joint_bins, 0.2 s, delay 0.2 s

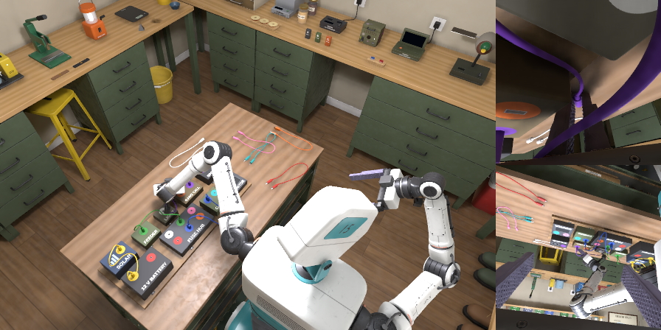R joints 85 20 -33 94 111 -96 -17, 382 20 381, -15 78 -61, -98 -19 0, 128. L joints 122 43 110 106 127 63 52, 220 751 17, 51 49 -70, -69 73 0, 11. Torso joints 359. Base. Camera -359 -79 1325, 52 36 -77, 58 -81 1

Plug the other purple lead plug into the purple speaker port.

128 129 128 128 128 128 128 255 132 120 120 133 124 130 133 0 128 128 128 128
